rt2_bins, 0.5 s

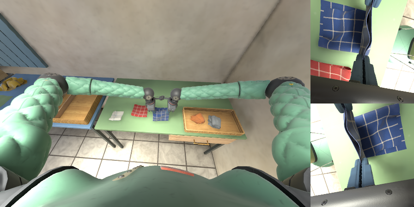R 615 -104 932, -5 22 -98, 100 -6 -7, 2. L 616 8 933, -8 -20 -98, -100 6 7, 2. Base. Head 0 52. Camera 141 -1 1667, 61 0 -79, 0 -100 0

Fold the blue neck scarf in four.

0 156 126 113 131 167 128 254 158 126 114 130 167 128 254 128 128 128 128 128
